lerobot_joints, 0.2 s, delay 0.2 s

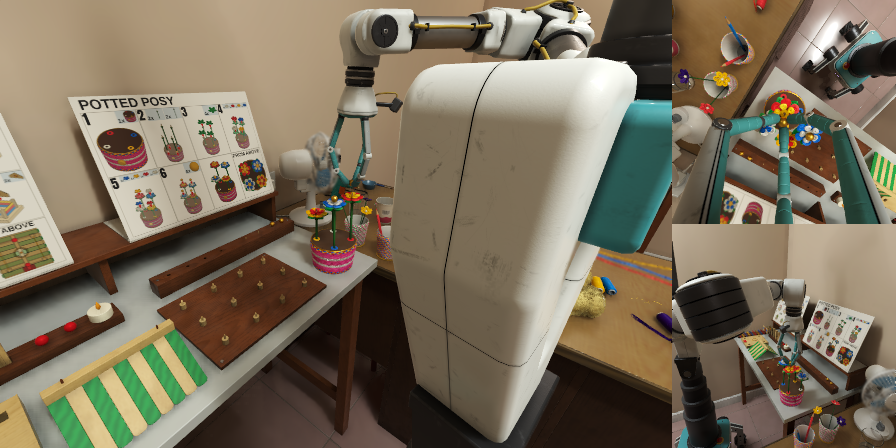R joints 133 61 -115 131 110 -86 -41, 447 -246 227, 0 0 -100, -28 96 0, 11, tips 0 -14 200, 9 6 201, -10 6 201. Torso joints 329. Base. Camera -33 245 459, 65 -61 -45, -66 -75 4
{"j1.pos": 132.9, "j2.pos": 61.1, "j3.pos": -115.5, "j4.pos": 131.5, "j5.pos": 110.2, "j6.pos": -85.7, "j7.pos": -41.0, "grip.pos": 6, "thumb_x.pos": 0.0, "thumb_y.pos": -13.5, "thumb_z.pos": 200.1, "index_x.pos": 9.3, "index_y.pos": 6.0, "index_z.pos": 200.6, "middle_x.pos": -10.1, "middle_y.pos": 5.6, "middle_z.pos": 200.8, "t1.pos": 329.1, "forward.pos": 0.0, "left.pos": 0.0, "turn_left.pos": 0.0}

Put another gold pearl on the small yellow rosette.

{"j1.pos": 131.0, "j2.pos": 62.2, "j3.pos": -116.4, "j4.pos": 133.3, "j5.pos": 107.4, "j6.pos": -84.2, "j7.pos": -40.1, "grip.pos": 0, "thumb_x.pos": 0.0, "thumb_y.pos": -9.4, "thumb_z.pos": 198.9, "index_x.pos": 0.0, "index_y.pos": 3.0, "index_z.pos": 197.7, "middle_x.pos": -1.5, "middle_y.pos": 2.5, "middle_z.pos": 197.7, "t1.pos": 329.1, "forward.pos": 0.0, "left.pos": -0.1, "turn_left.pos": 0.0}
